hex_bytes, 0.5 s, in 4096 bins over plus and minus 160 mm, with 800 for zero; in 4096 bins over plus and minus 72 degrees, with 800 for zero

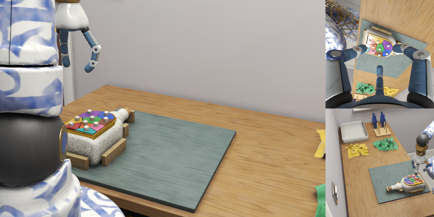R -210 229 833, 0 100 -1, 55 1 83, 67, tips 0 -41 143, 36 21 143, -36 21 144. Base. Camera 456, 2 36 93, 100 -5 0

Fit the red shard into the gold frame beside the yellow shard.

done
